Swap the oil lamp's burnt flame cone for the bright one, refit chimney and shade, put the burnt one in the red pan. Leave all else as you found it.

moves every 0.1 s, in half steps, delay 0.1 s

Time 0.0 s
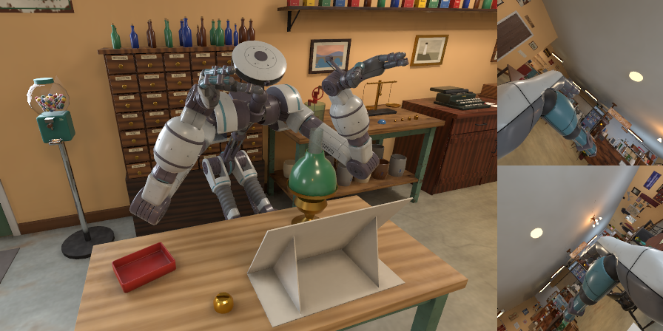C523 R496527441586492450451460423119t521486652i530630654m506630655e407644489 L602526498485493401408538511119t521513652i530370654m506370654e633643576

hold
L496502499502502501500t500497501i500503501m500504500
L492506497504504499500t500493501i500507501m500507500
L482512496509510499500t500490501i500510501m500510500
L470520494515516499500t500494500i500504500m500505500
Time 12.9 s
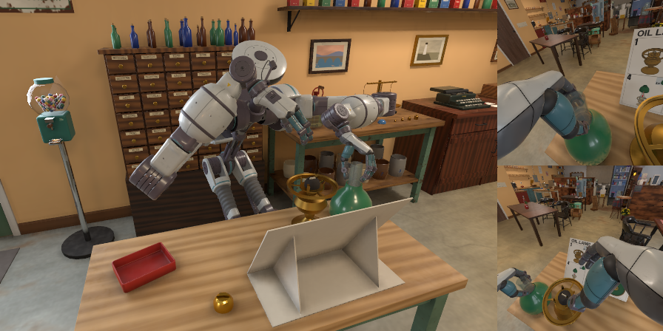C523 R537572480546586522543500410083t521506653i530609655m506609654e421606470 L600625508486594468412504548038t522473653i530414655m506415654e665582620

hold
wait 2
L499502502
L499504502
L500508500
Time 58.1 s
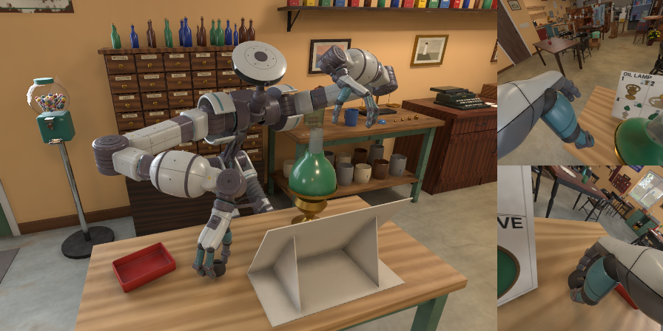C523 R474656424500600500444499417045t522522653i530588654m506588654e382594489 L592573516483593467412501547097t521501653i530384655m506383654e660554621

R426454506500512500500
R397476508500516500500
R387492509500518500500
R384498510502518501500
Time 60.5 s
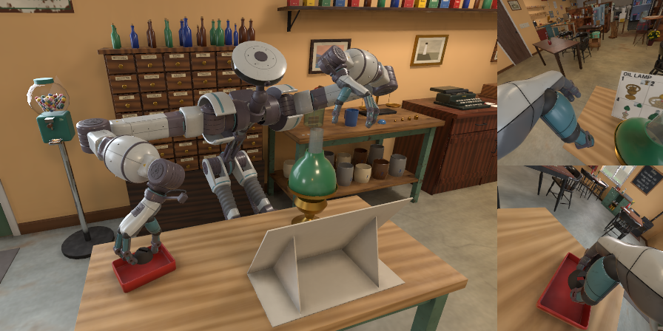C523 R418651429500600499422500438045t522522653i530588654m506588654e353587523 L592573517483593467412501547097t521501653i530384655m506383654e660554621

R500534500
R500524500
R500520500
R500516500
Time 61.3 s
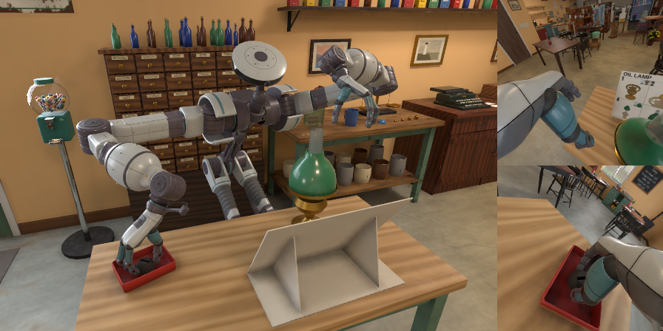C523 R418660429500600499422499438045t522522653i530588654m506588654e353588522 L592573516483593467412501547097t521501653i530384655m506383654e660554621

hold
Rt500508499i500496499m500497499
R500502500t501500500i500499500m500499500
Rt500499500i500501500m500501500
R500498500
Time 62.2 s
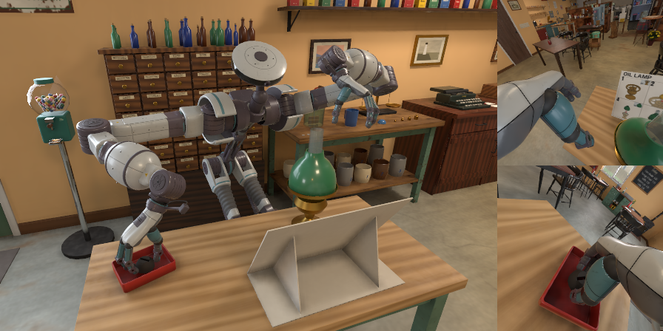C523 R418657429500600499422499438050t522520654i530590655m506590654e353588523 L592573516483593467412501547097t521501653i530384655m506383654e660554621

R511416504495500496500t500492500i500512500m500512500e493502508
R523404508489500490500t500491500i500512500m500511500e488504515
R536400513479500482500t500491500i500511500m500511500
R545404516474500478500
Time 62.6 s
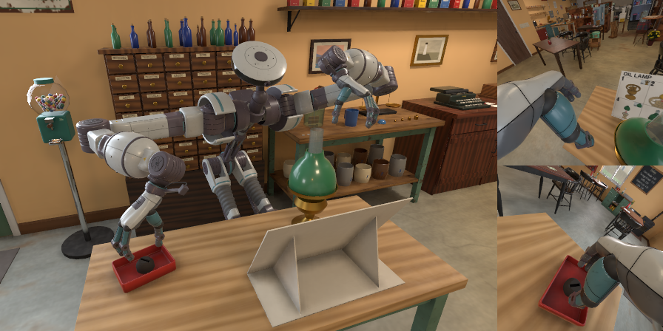C523 R420642430503600495422499438072t521511654i530603655m505603654e352588525 L592573516483593467412501547097t521501653i530384655m506383654e660554621

R546418519473500480500t500498500
R541428515477500481500
R530450511484500486500
R519470507489500490500
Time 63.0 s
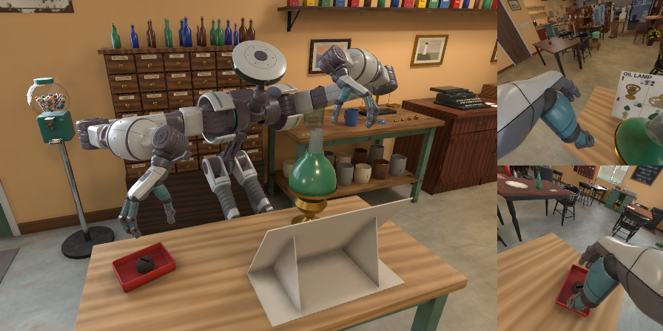C523 R429624433517596478422499438085t521505654i530610655m505610654e349587529 L592573517483593467412501547097t521501653i530384655m506383654e660554621

R509486503
hold
hold
hold
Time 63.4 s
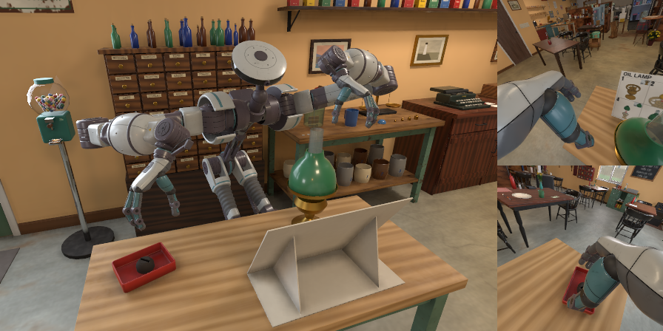C523 R432620434521594473422499438084t521505654i530610655m505610654e349587530 L592573517483593467412501547097t521501653i530384655m506383654e660554621

hold
hold
hold
hold
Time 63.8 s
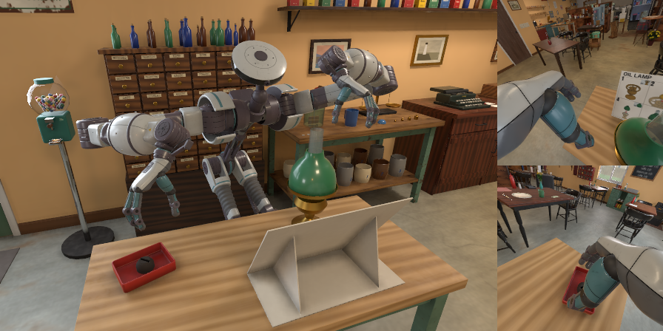C523 R432620433521594473422500438084t521505654i530610655m505610654e349587530 L592573516483593467412501547097t521501653i530384655m506383654e660554621

hold
hold
hold
hold
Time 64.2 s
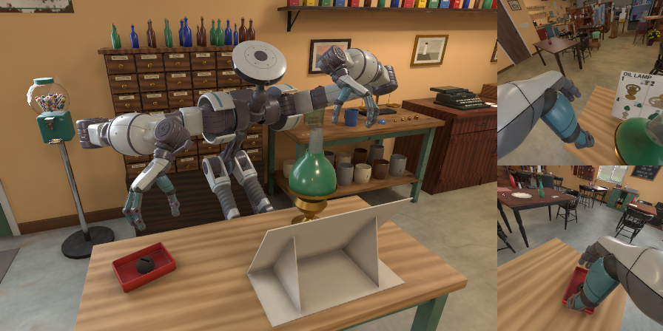C523 R432620433521594473422500438084t521505654i530610655m505610654e349587530 L592573516483593467412501547097t521501653i530384655m506383654e660554621

done
